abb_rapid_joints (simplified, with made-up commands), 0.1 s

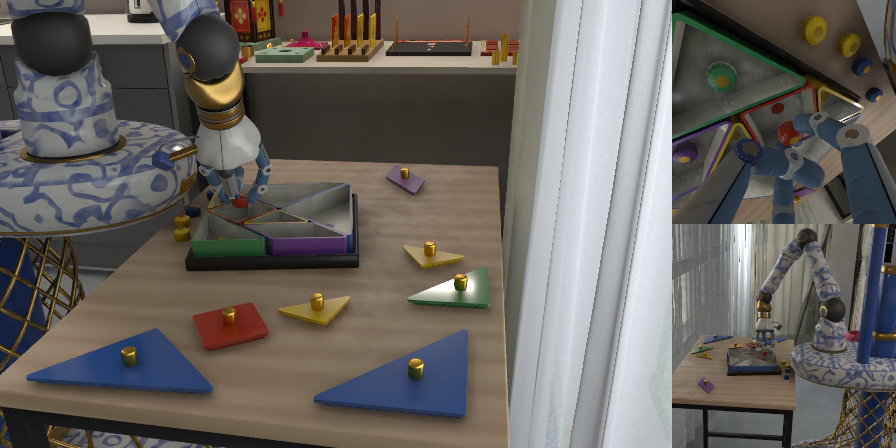R joints 54 29 32 131 7 38 -130, 347 -52 65, -7 39 -92, -16 90 39, 27, tips 0 26 109, 17 9 147, -17 9 147. Torso joints 487. Base. Camera 679 -902 409, -20 90 -40, 98 20 -3
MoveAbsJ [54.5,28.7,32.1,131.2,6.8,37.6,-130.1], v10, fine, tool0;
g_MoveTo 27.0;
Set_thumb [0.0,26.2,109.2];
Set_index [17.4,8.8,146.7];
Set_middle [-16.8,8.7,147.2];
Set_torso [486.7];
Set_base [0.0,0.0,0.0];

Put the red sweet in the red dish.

MoveAbsJ [54.2,29.3,31.9,131.1,6.5,37.3,-130.1], v30, fine, tool0;
g_MoveTo 12.2;
Set_thumb [0.0,26.0,109.2];
Set_index [9.5,7.7,144.1];
Set_middle [-8.9,7.4,144.5];
Set_base [-0.1,-0.1,0.0];
